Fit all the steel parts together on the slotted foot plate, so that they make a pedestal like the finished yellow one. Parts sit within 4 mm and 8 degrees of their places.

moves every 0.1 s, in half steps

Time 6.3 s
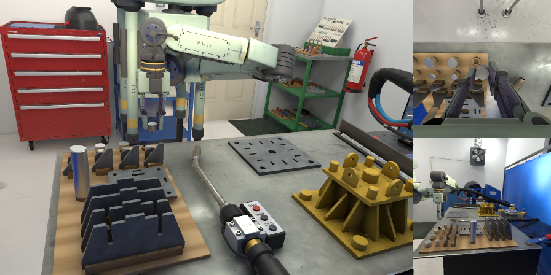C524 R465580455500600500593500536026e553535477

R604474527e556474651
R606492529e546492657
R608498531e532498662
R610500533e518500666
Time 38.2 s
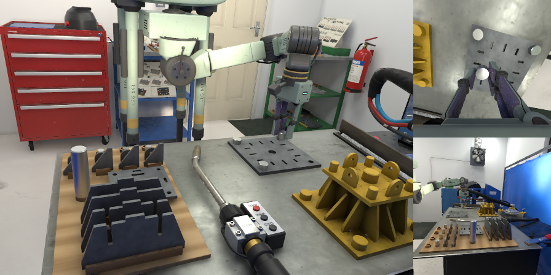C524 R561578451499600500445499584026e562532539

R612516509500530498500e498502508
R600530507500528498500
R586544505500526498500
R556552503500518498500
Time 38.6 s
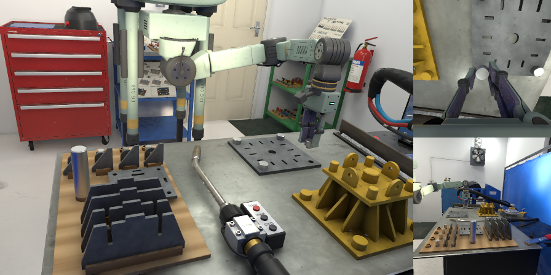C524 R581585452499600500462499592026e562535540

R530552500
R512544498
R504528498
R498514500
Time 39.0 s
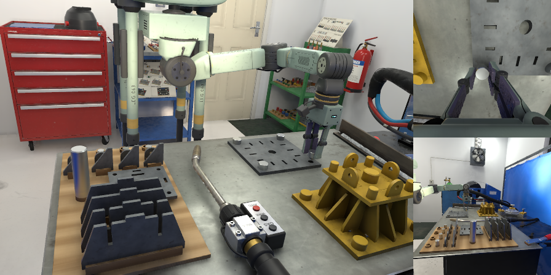C524 R583592452500600500464500593026e563540540

R498504500
hold
R500498498500502500500
hold
hold
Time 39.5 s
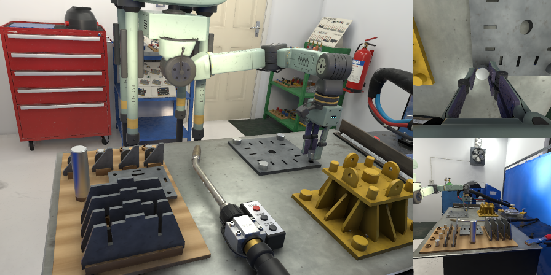C524 R583593452500600500465500594026e563540540

hold
R500504500
R500508498
R500508498
R500506498
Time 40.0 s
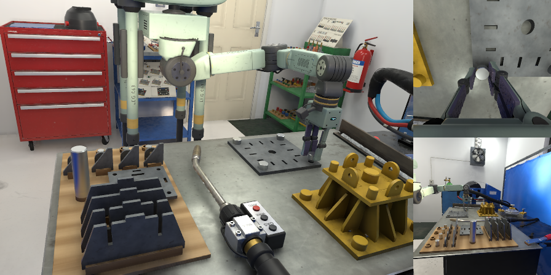C524 R583594452500600500465500594026e563541539

R500508500
R500508500
R500508500
R500510498
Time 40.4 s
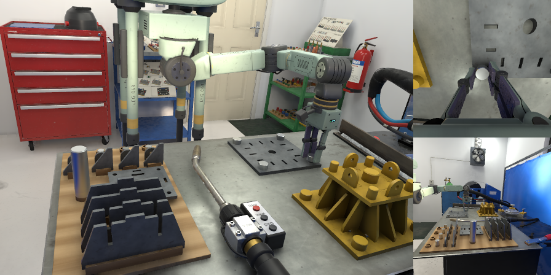C524 R583596452500600500465500593026e563542540

R500508498
R500506498
hold
hold
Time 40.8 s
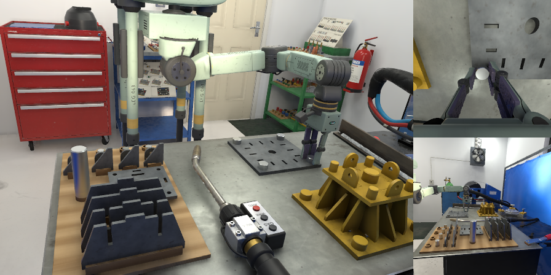C524 R583597452500600500465500593026e563542540

R500502500
hold
R500502498500500500513
hold
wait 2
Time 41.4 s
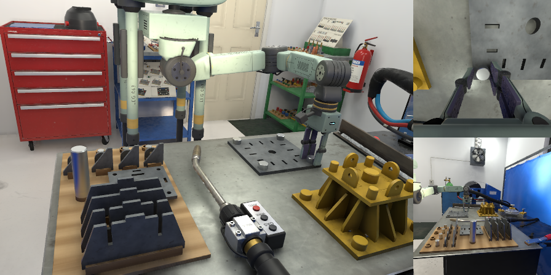C524 R583597452500600501465500593034e564542539

hold
hold
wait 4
R500500502
hold
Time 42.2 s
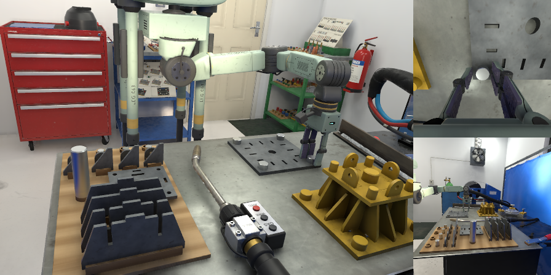C524 R583597452500600500465500593039e563542540

hold
hold
R498488500
R498472500
R494450496
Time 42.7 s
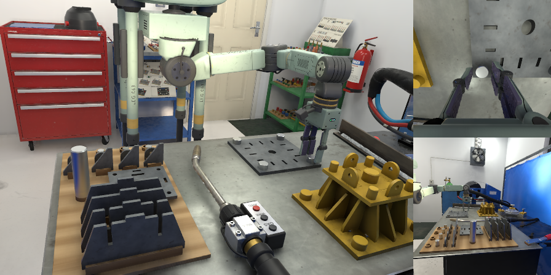C524 R583593452500600500464500593039e563541540

R486434488500500500481
R462436466
R435446445
R419462431
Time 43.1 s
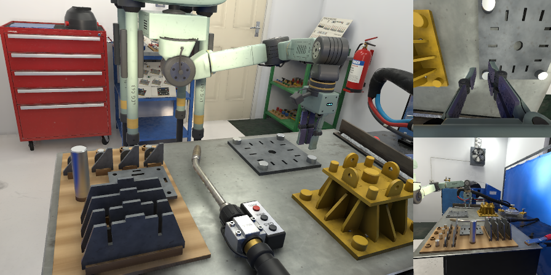C524 R574581444500600500464500593021e563534534

R415470427
R411480425
R411482423
R411484423
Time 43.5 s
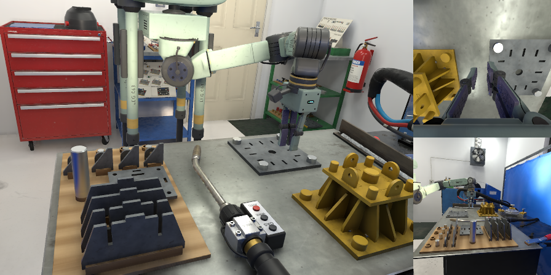C524 R556577428501600501465499593020e563530519

R413484425
R411486427498500502500
R413486427
R413486427
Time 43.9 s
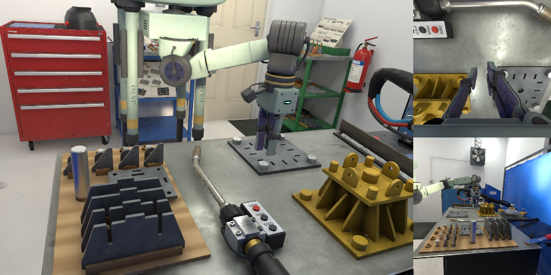C524 R537574413500600500464500593020e560526502

R413484425
R413484425
R411484425
R413484427
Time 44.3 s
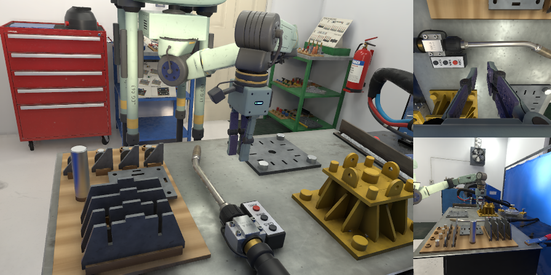C524 R519570397500600501464499593020e552523483

R413484427
R411484425
R413486425
R411486423
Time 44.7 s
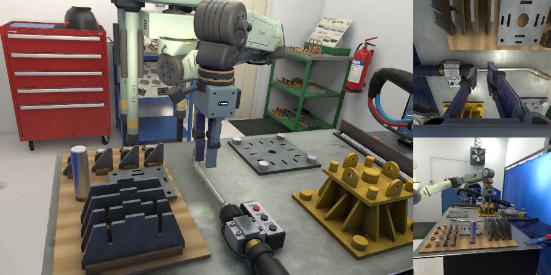C524 R503567384500600501464499593020e540522465

R413486425
R415486427
R413488425
R419498429
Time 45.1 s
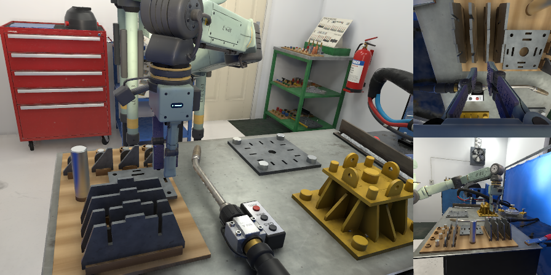C524 R483564366500600501464499593020e521522449

R429506439
R445518453
R462528464
R482532480
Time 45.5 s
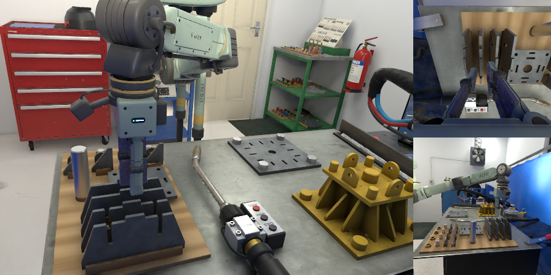C524 R472568357500600501464499593020e506525440

R494524492
R500512500
R500504500
hold
hold
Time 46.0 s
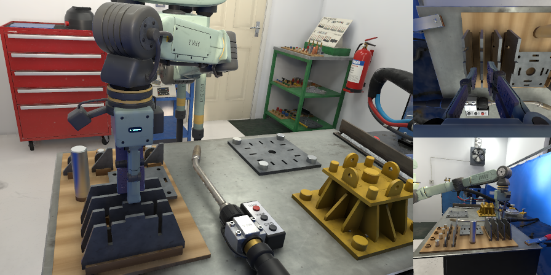C524 R472571357500600500464500593020e506527439

hold
R498508500
R498518498
R498534498
R500546500
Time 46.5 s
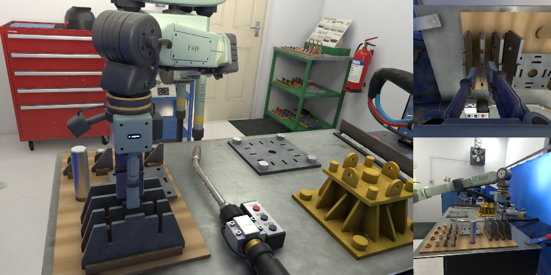C524 R472574357500600500464500593020e506528439

R500550500
R500546500
R500532500
R500520500500500500480
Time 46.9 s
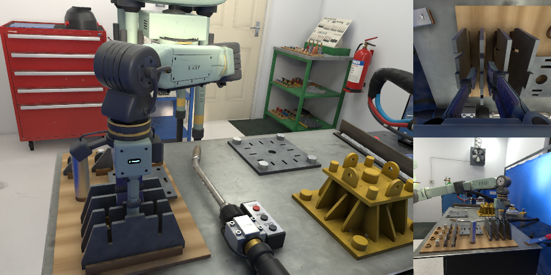C524 R472584357500600500464500593020e509532439

R500512500
hold
R500502500
hold
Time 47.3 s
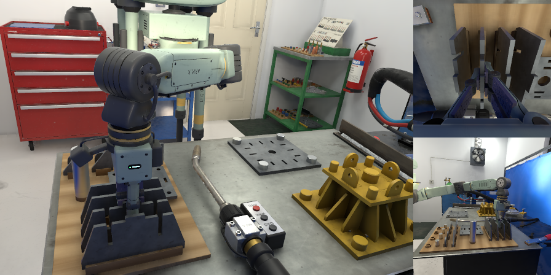C524 R472585357500600500464500593006e509533439

hold
R500490500
R500474500
R500448500
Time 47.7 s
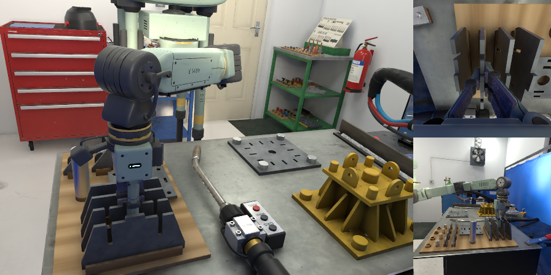C524 R472584357500600500464500593006e509532439

R502426504
R512406514
R524398528
R545408547
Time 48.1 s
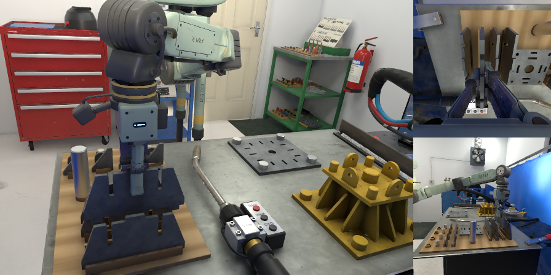C524 R474567359500600500464500593006e508524441

R559434565
R571462577
R575482583
R579498587
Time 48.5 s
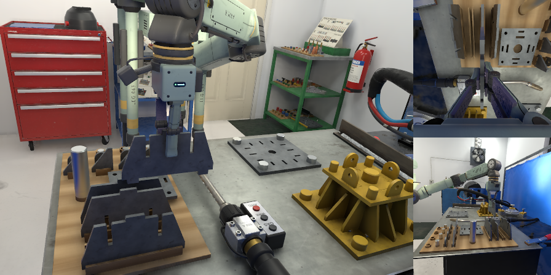C524 R486558372500600499465501593006e526518454

R579506587
R577510585
R579512587
R579512587
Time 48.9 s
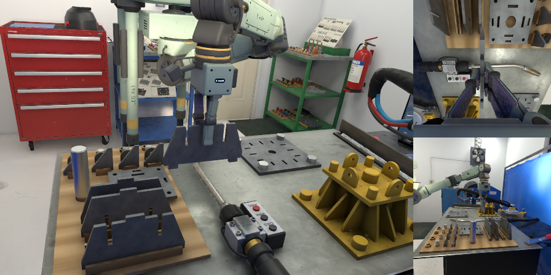C524 R504560392500600499464501593006e543518472

R577510585
R577510585
R579510587
R577510587
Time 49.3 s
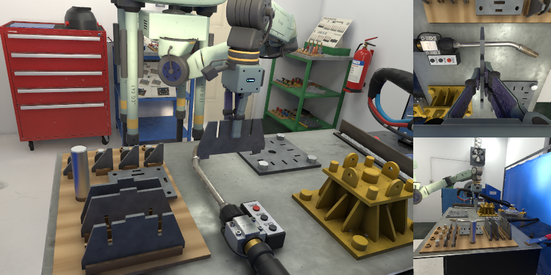C524 R518562408500600500465500594006e555520491

R579510587
R579510585
R579510585
R579512587
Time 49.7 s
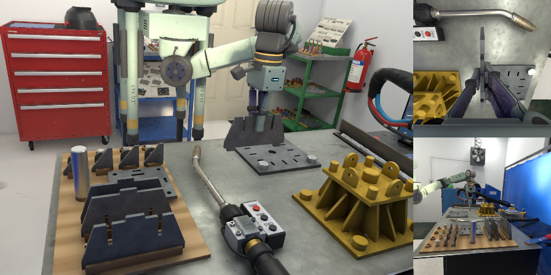C524 R536565428500600500465500594006e561525512

R575512585e509520598
R575516585e501514598
R575524583e489498600
R565534571e487500586
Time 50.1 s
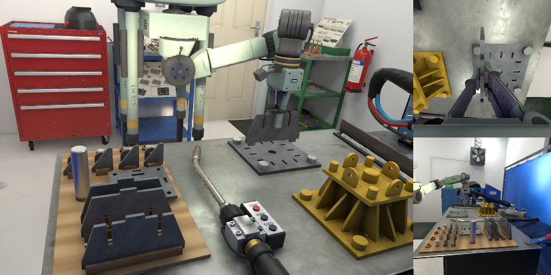C524 R551570445500600500465500594006e561528533

R555542559e491516568
R537546540500502498500e499530542
R522548526e500528528
R508536510e502520512
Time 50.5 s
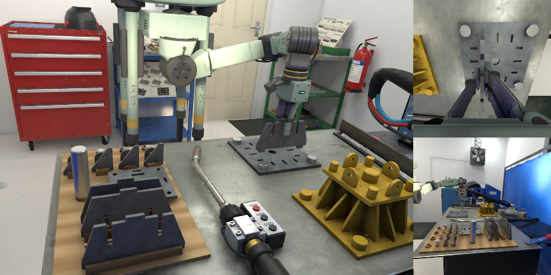C524 R560578454500600500465500594006e560532544

R502524502e502512504
R500510500e500502500
R498500500
hold
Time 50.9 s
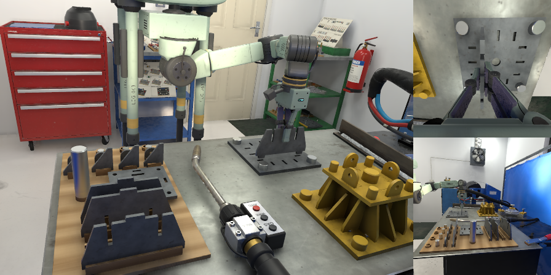C524 R560583455500600500465500594006e561534545

hold
R500496500
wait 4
R498502500502498502500
R498506500
R498506500
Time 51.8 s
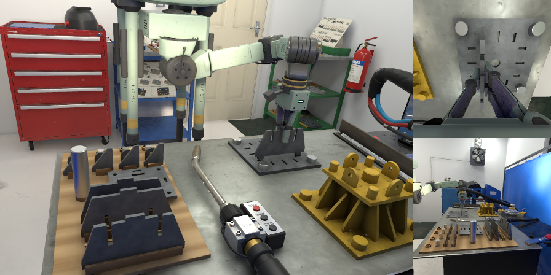C524 R560584455499600501465499593006e561534544

R500504500
R500504500
R500506500
R498506500
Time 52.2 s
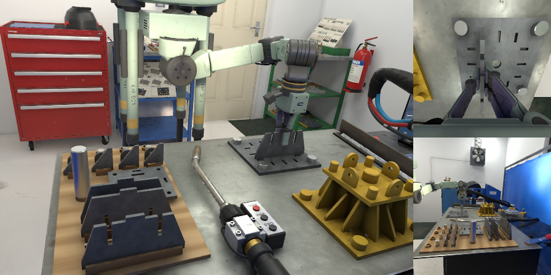C524 R560586455500600501464499593006e561535544

R500506502
R500504502
R500502502
R500500500
hold
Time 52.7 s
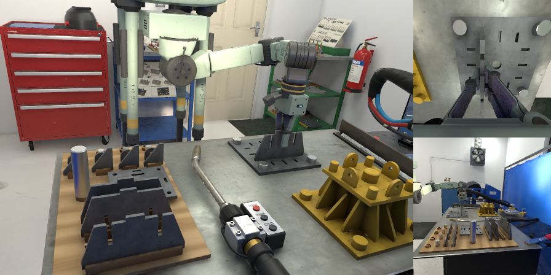C524 R560588455500600501464499593006e561536545

hold
R500502500500500500511
hold
hold
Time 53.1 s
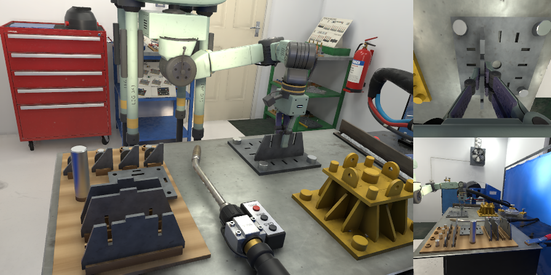C524 R560588455499600501464499593011e561536544

hold
hold
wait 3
R500488500
R500472500
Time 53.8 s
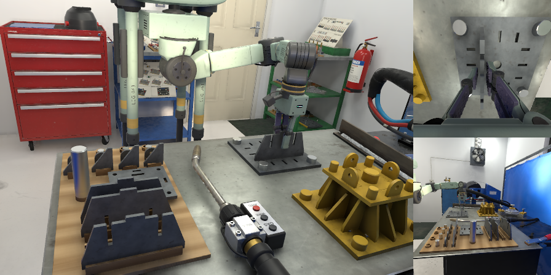C524 R560587455499600501464499593017e561536544

R500448500
R498428500
R496406494
R488402484500500500503
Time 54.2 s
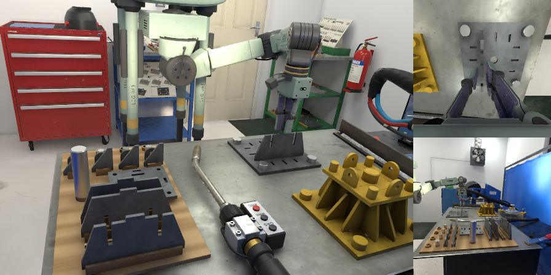C524 R560573455500600501464499593017e560529543

R465420456
R443452431
R431478411
R427490407
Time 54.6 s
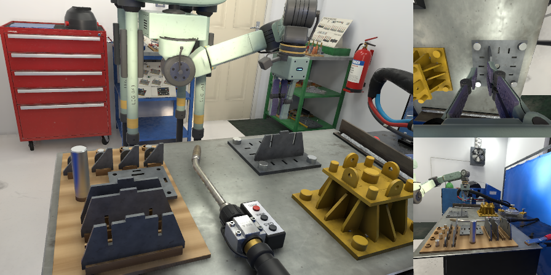C524 R552562445500600501464499593020e559521529

R427496407
R427500409
R427502409
R427502409
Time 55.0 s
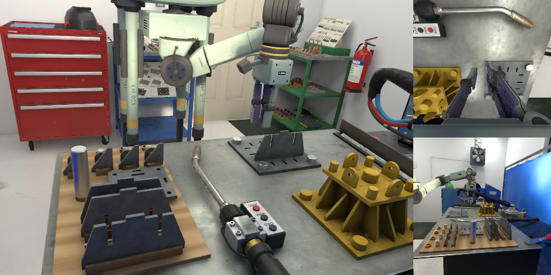C524 R537561425500600501464499593020e557517508

R427502411
R427502409
R425502407
R427502407
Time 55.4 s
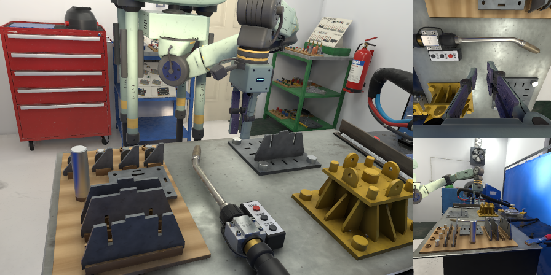C524 R520561404500600501464498593020e551515487

R427502407
R429502409
R429502409
R429502409
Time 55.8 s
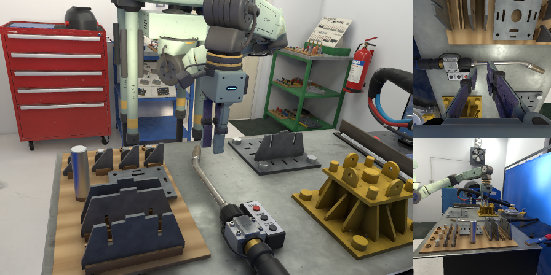C524 R505561385500600501464498593020e538516467

R427502409
R429502409
R427504407
R431510409
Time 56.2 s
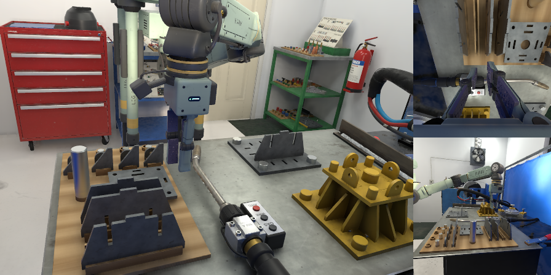C524 R489562366499600502464498593020e519520448

R435516417
R441520423
R457530441
R471536458
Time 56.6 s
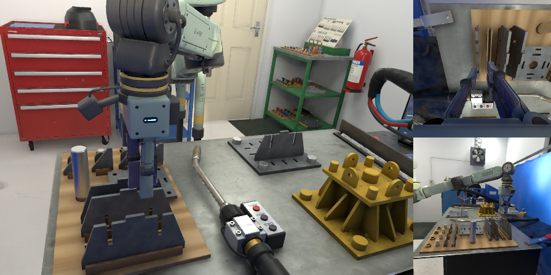C524 R477565351499600501464498593020e495526436

R488534478
R496526490
R502514498
hold
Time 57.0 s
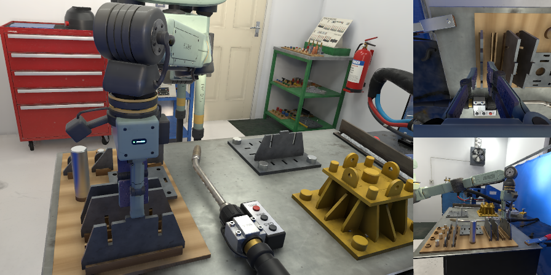C524 R475571348500600501464499593020e491529435

hold
hold
hold
R500508500
R500516498
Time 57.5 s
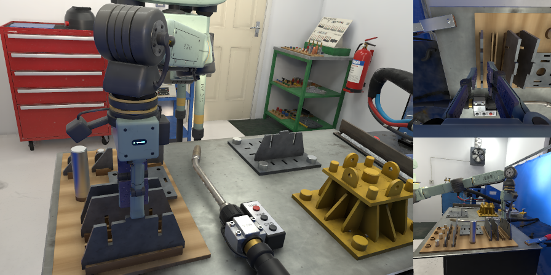C524 R475571348500600500464500593020e492529435

R500534498
R500548500
R500550500
R500542500
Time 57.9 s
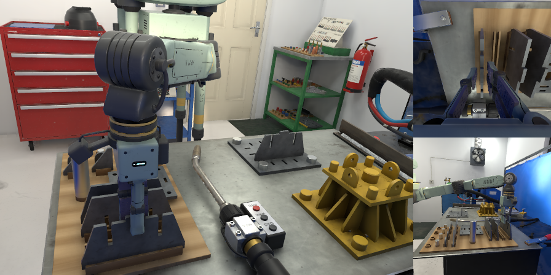C524 R475580348500600501464499593020e496532435

R500530500
R502522500500500500480
R502512500
R498508500
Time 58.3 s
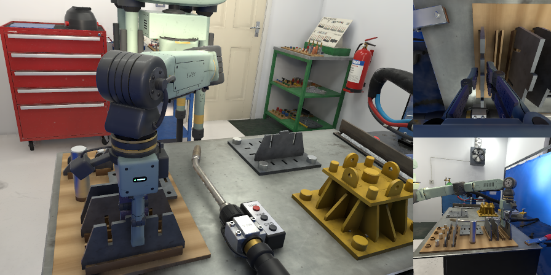C524 R475585348500600500464500593015e498534434

hold
hold
R500500500
hold
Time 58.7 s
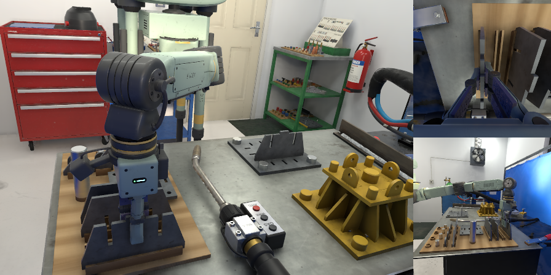C524 R475585348500600500464500593006e498535434

hold
R500490500
R500476500
R500452502
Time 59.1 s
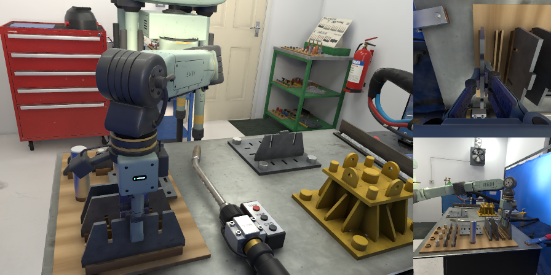C524 R475583348500600501464499593006e497534434

R502430506
R512410518
R522402534
R537416558
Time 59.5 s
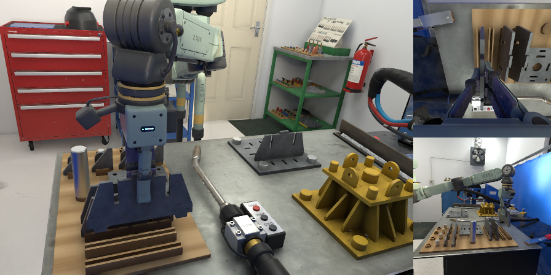C524 R477568351500600500464500593006e498526437

R547438575500500500500
R557462589e615456571
R559478595e609464577
R559490597e601474581
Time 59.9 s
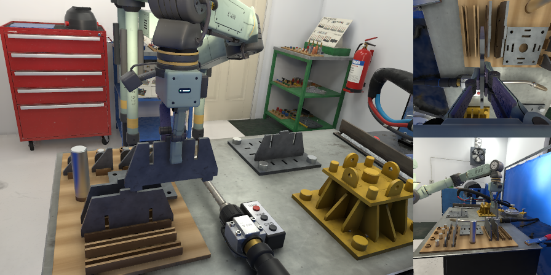C524 R488559368500600499464501593006e521517451

R561496597e591482583
R561500597e585490585
R561500597e583512581
R557500595e575520579
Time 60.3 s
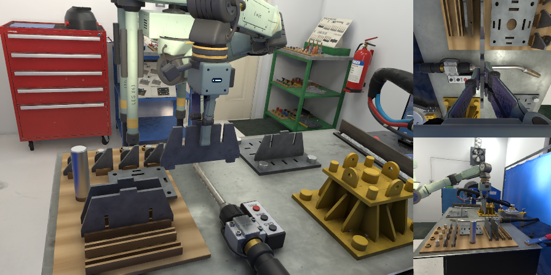C524 R502559391500600499464501593006e539515468

R559502597
R561500597
R561498597
R559500595
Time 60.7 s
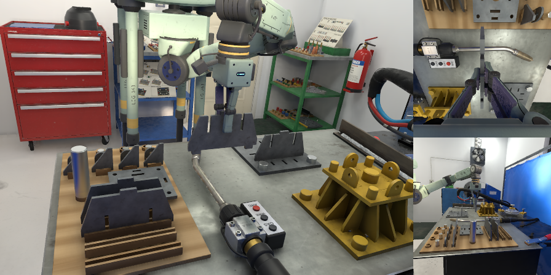C524 R514560411500600500464500593006e552517488

R559500595
R561500597
R561500597e525512610
R559500595e513502610
